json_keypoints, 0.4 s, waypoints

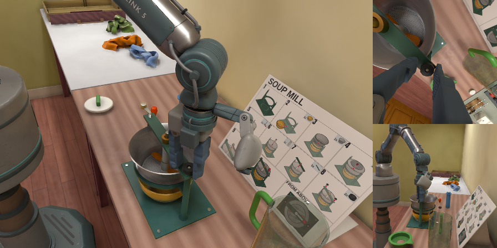R 237 -641 973, 1 -6 -100, 12 -99 6, 39. Camera -125 -855 1413, 66 45 -60, 61 -79 8
{"arm": {"points": [236.5, -634.4, 1092.8, 234.0, -612.2, 971.3, 240.8, -670.5, 974.7]}}

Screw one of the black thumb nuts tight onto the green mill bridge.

{"arm": {"points": [243.3, -629.0, 1092.8, 224.3, -618.3, 971.2, 276.0, -646.1, 974.9]}}
